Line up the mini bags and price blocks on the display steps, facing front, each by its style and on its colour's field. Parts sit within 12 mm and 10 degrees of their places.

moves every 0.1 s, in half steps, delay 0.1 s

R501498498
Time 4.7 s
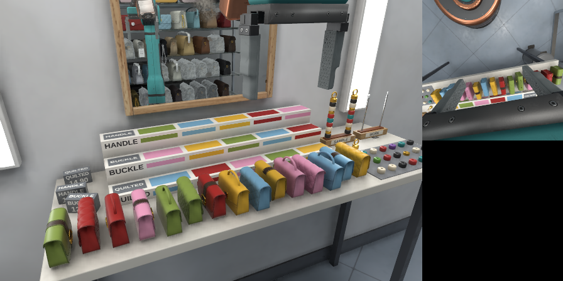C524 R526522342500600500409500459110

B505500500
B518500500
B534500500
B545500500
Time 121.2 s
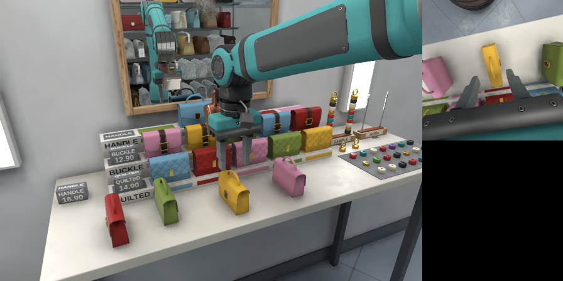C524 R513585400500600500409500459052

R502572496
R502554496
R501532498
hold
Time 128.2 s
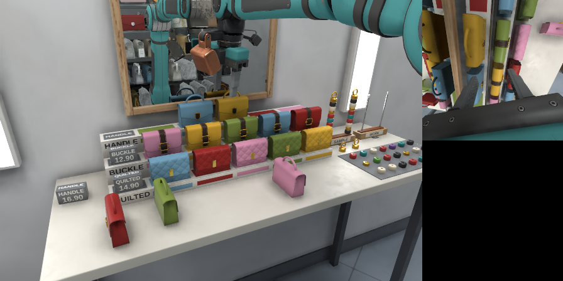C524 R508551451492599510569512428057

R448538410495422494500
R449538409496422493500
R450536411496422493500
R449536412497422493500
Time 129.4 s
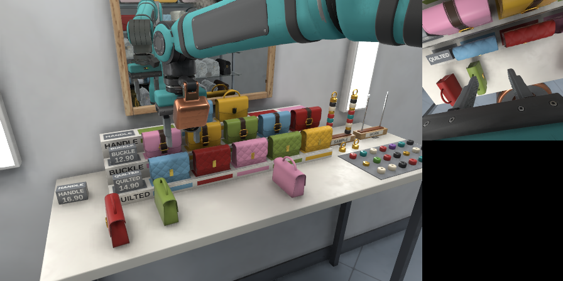C524 R481571406500600501593500537057

R456540423
R473530450
R487516473
hold
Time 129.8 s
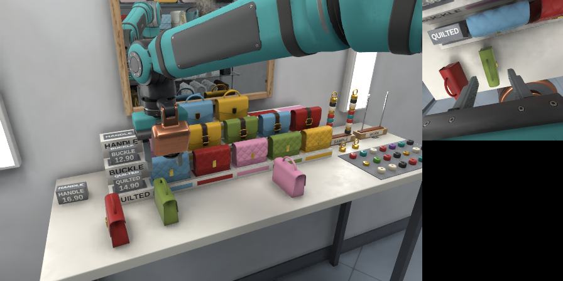C524 R473578393500600501592499539057

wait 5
R502496501
hold
hold
hold
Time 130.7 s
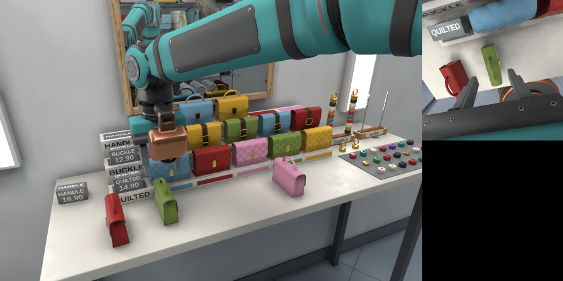C524 R472579392500600500592500539057

R503526499500498500495
R503556497
R503580497
R503586497
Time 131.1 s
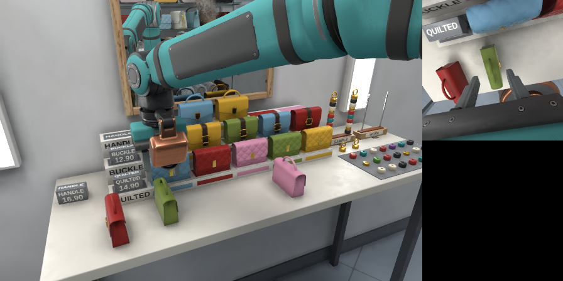C524 R472585392500600500592500539052

R503572499
R503554499
R503530499
R503514499
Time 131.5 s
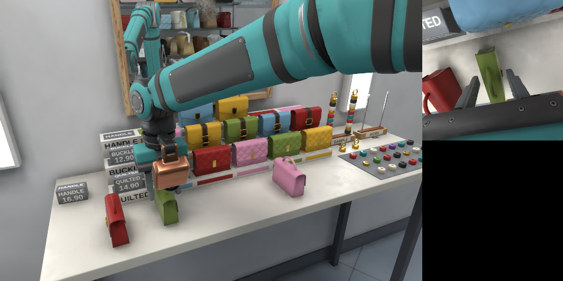C524 R472597392500600500592500539052

hold
hold
hold
hold
R503496499500500500460
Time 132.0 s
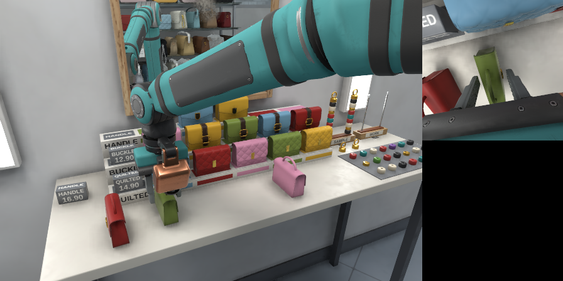C524 R472598392500600500592500539052

R503496499500500500460
R501496498500500500460
R501498498500500500490
R501486498499502502490
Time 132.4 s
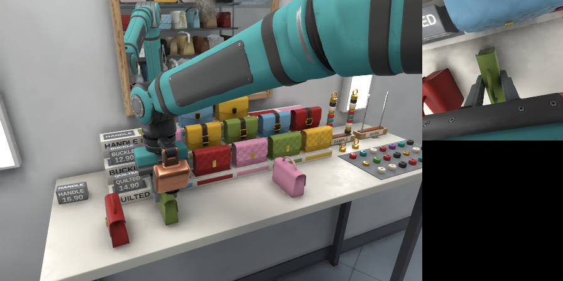C524 R472597392500600500592500539030

R502464501499508502490
R501434503499522502490
R500406506498540504500
R498388512498556506500
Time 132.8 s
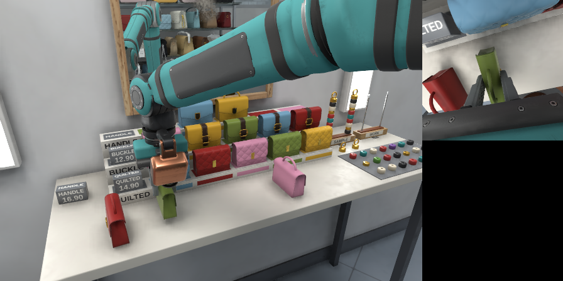C524 R472590392499600500595501530030

R496378520498568508500
R495376532500574508500
R491380543501578508500
R487390562502578508500
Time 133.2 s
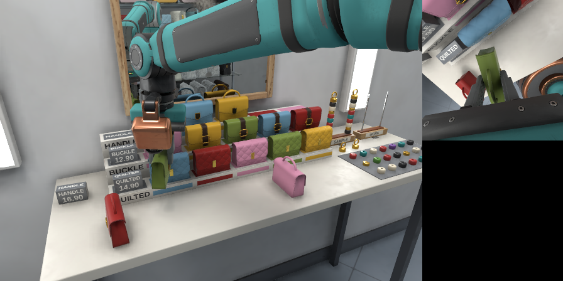C524 R471573396496600500600504496030

R483404580503578508500
R481424596504578507500
R478446608504578507500
R476464618505578506500
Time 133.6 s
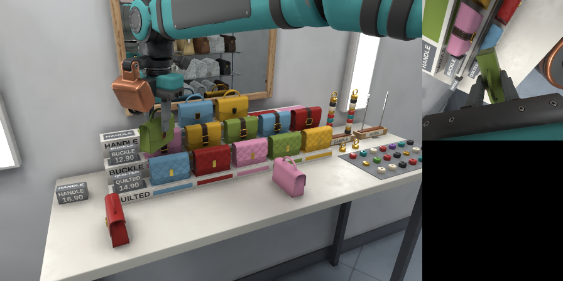C524 R468558408492600504589508455030

R475480624506578506500
R474488626506576505500
R476494626507574504500
R478500614506562505500
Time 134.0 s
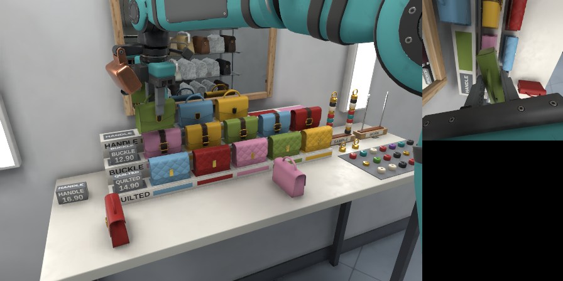C524 R463555431493599510557512419030

R482510592505546503500
R488514565503528502500
hold
hold
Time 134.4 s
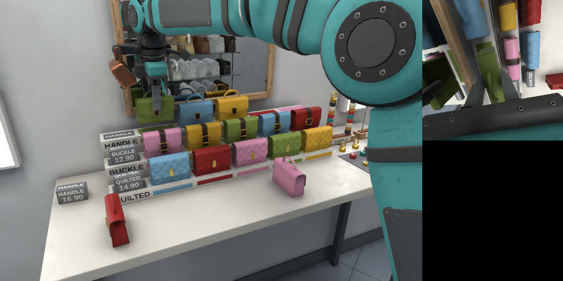C524 R460557443494599513539514409030

hold
R502498501502500501500
hold
hold
R502516501
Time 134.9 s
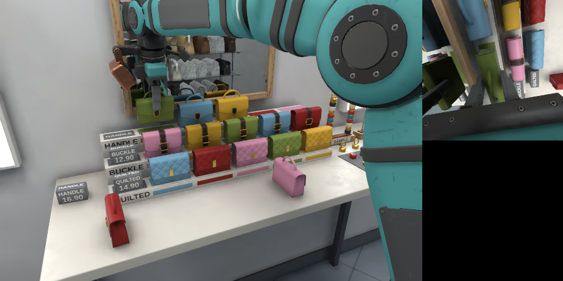C524 R460557444494599514538515409030

R501532503
R500542504
R500536504
R502522501
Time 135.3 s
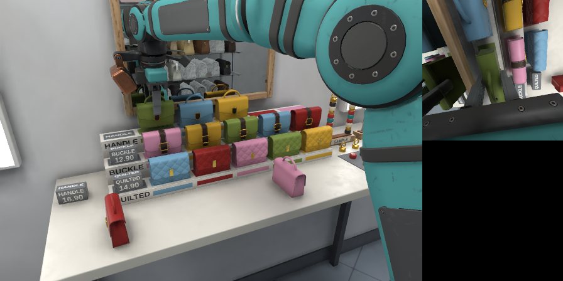C524 R460562445494599514538515409030

hold
hold
hold
R503498499500502500527
